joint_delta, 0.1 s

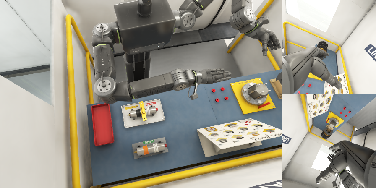R joints 93 12 -82 98 -90 14 20, 458 239 616, 23 84 49, -17 54 -83, 81, tips 13 -10 103, 18 89 104, 3 90 105, -11 90 102, -24 88 86. L joints 36 132 -22 137 -117 72 -6, 387 486 607, 88 18 -44, 28 -95 17, 81, tips 13 10 103, 18 -89 104, 3 -90 105, -11 -90 102, -24 -88 86. Torso joints 927. Base. Camera 665 -182 1197, -35 10 -93, 26 97 1

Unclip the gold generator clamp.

R301524625553631390521500t500500500i500500500r500500500 L500498494504492500507500 T504 B500500500
